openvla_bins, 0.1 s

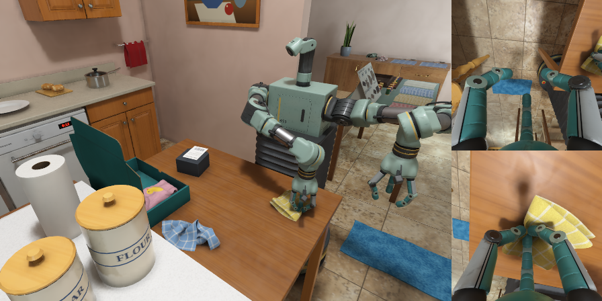R 286 218 1005, 2 87 49, -69 -35 63, 4, tips 0 -10 146, 9 5 147, -8 6 146. L 499 139 809, 1 87 50, -100 -1 5, 55, tips 0 36 147, 31 -18 146, -31 -18 146. Base. Camera 710, -1 -87 -50

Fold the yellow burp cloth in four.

128 128 128 128 128 128 0 128 128 128 128 128 128 128 128 128 128 128 128 128 128 128 101 128 128 128 128 128 128 128 128 128 128 128 128
